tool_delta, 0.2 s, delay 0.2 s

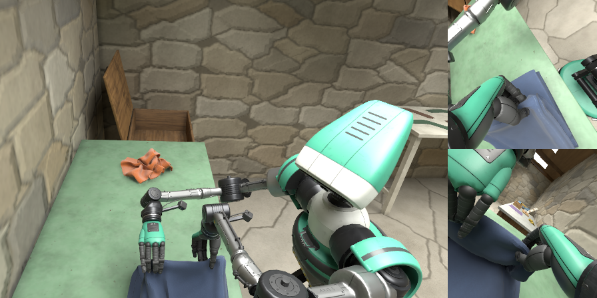R -108 802 714, 11 87 -48, 20 -49 -85, 1, tips 20 43 122, 19 61 125, 5 55 125, -12 53 122, -28 88 109. L 48 800 749, 10 93 -35, 27 -36 -89, 2, tips 13 -33 125, 22 -50 126, 2 -50 126, -13 -48 123, -27 -86 110. Base. Camera 1750, 5 47 88, 99 -11 0

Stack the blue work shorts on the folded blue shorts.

R501476506497500500499t500529483i501478491m500490495r500501500l501500500 L502478509500500500498t507459480i496525487m504513494r500501499 B500500500
